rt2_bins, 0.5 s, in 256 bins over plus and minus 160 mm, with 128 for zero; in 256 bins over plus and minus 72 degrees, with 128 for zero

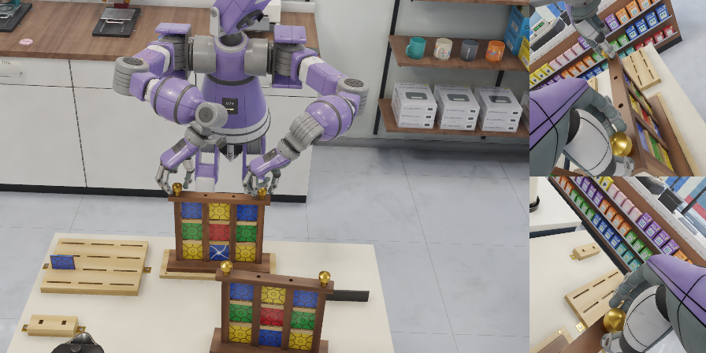R 558 -117 293, 0 0 -100, 41 -91 0, 32, tips 14 23 125, 24 70 126, 6 70 126, -10 40 66. L 558 113 294, 0 0 -100, -18 98 0, 31, tips 14 -24 124, 24 -70 125, 7 -70 125, -10 -40 66. Base. Camera 2001 85 1367, -81 2 -58, -1 100 5

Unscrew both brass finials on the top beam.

0 128 128 128 128 128 131 237 129 136 128 128 121 128 128 121 128 128 128 128 128 128 128 129 128 131 218 129 122 128 128 133 128 128 133 128 128 128 128 128 128 128
